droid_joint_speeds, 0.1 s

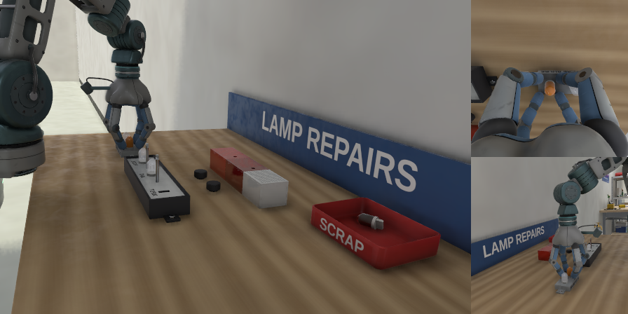R joints 16 -64 11 115 0 54 -1, 450 203 887, 0 0 -100, 67 74 0, 39, tips 0 -29 157, 29 0 157, 0 29 158, -30 0 158. Torso joints 527. Base. Camera 340 -815 1130, 36 90 -27, 93 -36 5

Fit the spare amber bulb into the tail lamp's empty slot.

[0.00, 0.00, 0.00, 0.00, 0.00, 0.00, 0.00, 0.82, 0.000, 0.000, 0.000, 0.000, 0.000, 0.000, 0.000, 0.000, 0.000, 0.000, 0.000, 0.000, 0.000, 0.000, 0.000, 0.00]
